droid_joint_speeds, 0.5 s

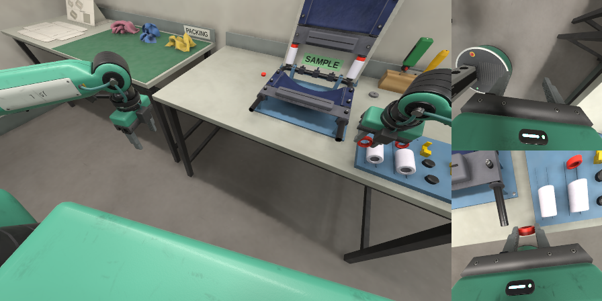R joints 105 59 -101 118 -102 82 75, 570 -296 913, 34 -9 -94, -25 -97 0, 34. L joints 114 77 -110 128 -84 90 -41, 430 368 894, 0 0 -100, 100 -1 0, 72. Torso joints 506. Base. Head 15 51. Camera 127 20 1292, 61 16 -78, 26 -97 0

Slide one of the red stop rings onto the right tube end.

[-0.10, -0.25, -0.04, 0.00, -0.11, -0.05, 0.28, 0.78, 0.00, 0.00, 0.00, 0.00, 0.00, 0.00, 0.00, 0.35, 0.002, 0.000, 0.000, 0.000, 0.00, 0.00]
